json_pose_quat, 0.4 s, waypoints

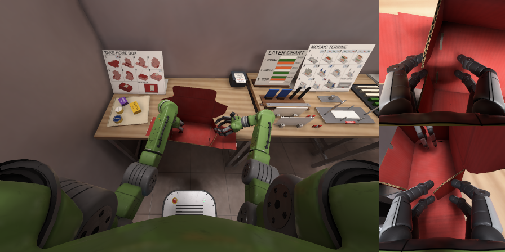R 514 -177 58, 16 78 -60, 97 -23 -5, 33, tips 18 -23 146, 18 26 147, -18 23 146, -18 -23 147. L 525 97 21, 17 -1 -99, -6 -100 -1, 60, tips 18 38 147, 18 -38 147, -18 -39 147, -18 36 146. Base. Head 0 57. Camera 100 -3 721, 54 0 -84, 0 -100 0
{"right": {"position": [0.514, -0.177, 0.058], "rotation": [0.292, -0.709, -0.547, -0.337], "gripper": 0.033, "thumb": [0.018, -0.023, 0.146], "index": [0.018, 0.026, 0.147], "middle": [-0.018, 0.023, 0.146], "ring": [-0.018, -0.023, 0.147]}, "left": {"position": [0.525, 0.097, 0.021], "rotation": [0.000, 0.996, -0.031, 0.086], "gripper": 0.060, "thumb": [0.018, 0.038, 0.147], "index": [0.018, -0.038, 0.147], "middle": [-0.018, -0.039, 0.147], "ring": [-0.018, 0.036, 0.146]}, "base": [0.000, 0.000, 0.000], "head": [0.001, 1.002]}

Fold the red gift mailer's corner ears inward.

{"right": {"position": [0.547, -0.132, 0.066], "rotation": [0.254, -0.738, -0.524, -0.341], "gripper": 0.027, "thumb": [0.018, -0.022, 0.147], "index": [0.018, 0.020, 0.146], "ring": [-0.018, -0.024, 0.147]}, "left": {"position": [0.523, 0.099, 0.011], "rotation": [0.003, 0.996, -0.030, 0.087], "middle": [-0.018, -0.036, 0.148], "ring": [-0.018, 0.032, 0.147]}}
